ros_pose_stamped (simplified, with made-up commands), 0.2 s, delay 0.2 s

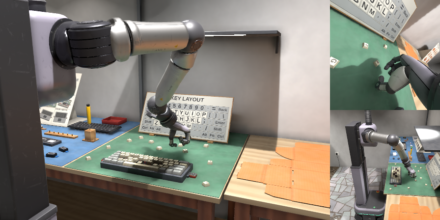R 491 -217 34, 0 0 -100, 74 -67 0, 12, tips 14 22 90, 15 57 92, 5 36 62, -8 34 55. Base. Camera -497 -587 421, 89 39 -22, 40 -92 -1
pose: {position: {x: 0.4906, y: -0.2171, z: 0.0343}, orientation: {x: 0.914, y: 0.405, z: -0.001, w: 0.001}}
gripper: {position: 0.0121}
thumb: {thumb_x: 0.0145, thumb_y: 0.0219, thumb_z: 0.0904}
index: {index_x: 0.0147, index_y: 0.0570, index_z: 0.0916}
middle: {middle_x: 0.0052, middle_y: 0.0363, middle_z: 0.0619}
ring: {ring_x: -0.0081, ring_y: 0.0337, ring_z: 0.0555}
base: {forward: 0.0000, left: 0.0000, turn_left: 0.000}

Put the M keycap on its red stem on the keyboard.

pose: {position: {x: 0.5304, y: -0.2250, z: 0.0253}, orientation: {x: 0.942, y: 0.334, z: -0.002, w: -0.002}}
gripper: {position: 0.0129}
thumb: {thumb_x: 0.0145, thumb_y: 0.0219, thumb_z: 0.0909}
index: {index_x: 0.0150, index_y: 0.0569, index_z: 0.0917}
middle: {middle_x: 0.0052, middle_y: 0.0363, middle_z: 0.0620}
ring: {ring_x: -0.0081, ring_y: 0.0337, ring_z: 0.0551}
base: {forward: 0.0000, left: 0.0002, turn_left: 0.000}
